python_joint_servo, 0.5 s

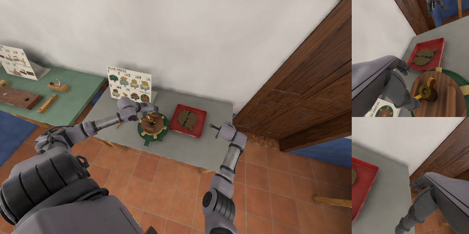R joints 34 -17 55 159 53 -168, 646 11 186, 0 0 -100, 100 0 0, 96, tips 15 -12 123, 26 105 124, 5 106 125, -16 106 122, -40 102 103. L joints -23 54 110 49 -41 -2, 404 455 211, 3 2 -100, -95 31 -3, 75, tips 10 -5 125, 25 -95 126, 5 -95 125, -11 -40 66, -27 -37 59. Torso joints 703. Base. Camera 209 43 948, 36 32 -88, 66 -75 0
right.servo_j([0.590, -0.292, 0.958, 2.776, 0.933, -2.934])
right.gripper.move(0.096)
right.move_thumb(0.015, -0.012, 0.123)
right.move_index(0.026, 0.105, 0.124)
right.move_middle(0.005, 0.106, 0.125)
right.move_ring(-0.016, 0.106, 0.122)
right.move_little(-0.040, 0.102, 0.103)
left.servo_j([-0.396, 0.937, 1.922, 0.849, -0.723, -0.037])
left.gripper.move(0.075)
left.move_thumb(0.010, -0.005, 0.125)
left.move_index(0.025, -0.095, 0.126)
left.move_middle(0.005, -0.095, 0.125)
left.move_ring(-0.011, -0.040, 0.066)
left.move_little(-0.027, -0.037, 0.059)
torso.move(0.703)
base.move(0.000, 0.000, 0.000)

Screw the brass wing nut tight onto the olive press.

right.servo_j([0.589, -0.293, 0.960, 2.775, 0.933, -2.934])
left.servo_j([-0.755, 0.679, 2.194, -0.100, -0.660, 0.700])
left.gripper.move(0.082)
left.move_thumb(0.015, 0.002, 0.125)
left.move_little(-0.027, -0.037, 0.060)
